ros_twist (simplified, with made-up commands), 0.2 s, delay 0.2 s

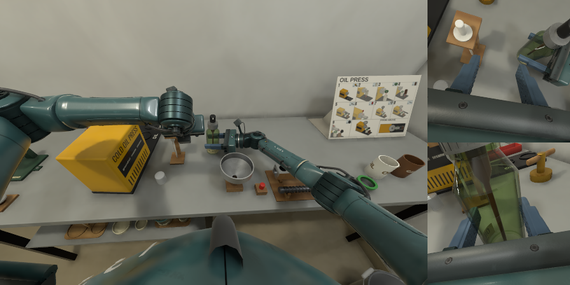R 585 53 61, 11 98 -17, 99 -11 0, 57. L 480 116 185, 61 12 -78, 18 -98 -1, 54. Base. Head 3 43. Camera 110 5 491, 73 4 -68, 6 -100 0

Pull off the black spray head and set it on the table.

right_twist: {linear: {x: 0.000, y: 0.000, z: 0.000}, angular: {x: 0.00, y: 0.00, z: 0.00}}
right_gripper: {position: 0.047}
left_twist: {linear: {x: 0.133, y: -0.140, z: 0.048}, angular: {x: 0.02, y: 0.06, z: -0.35}}
left_gripper: {position: 0.054}
cmd_vel: {linear: {x: 0.000, y: 0.000}, angular: {z: 0.00}}
head: {pan: 0.00, tilt: 0.00}
